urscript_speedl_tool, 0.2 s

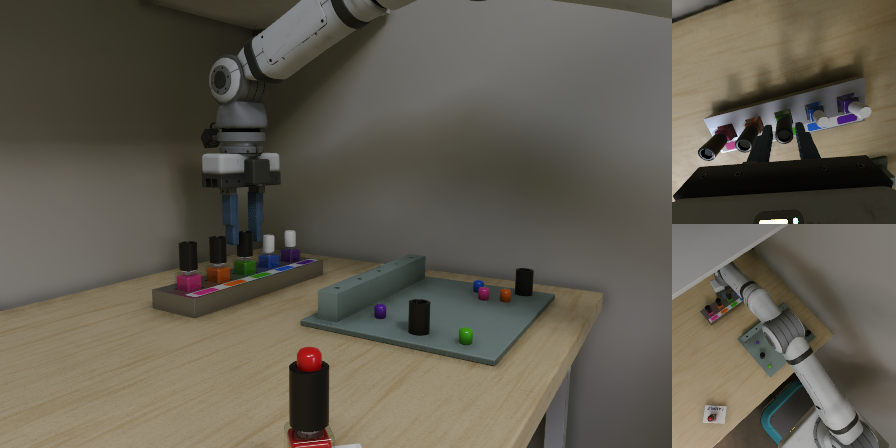R -137 141 850, 1 100 -1, 67 0 74, 32. Camera 225, 0 14 99, 100 -1 0

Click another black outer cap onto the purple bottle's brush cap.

speedl(in_tool([-0.006, 0.000, -0.068, 0.00, 0.00, 0.00]), a=5)
rq_move(181)
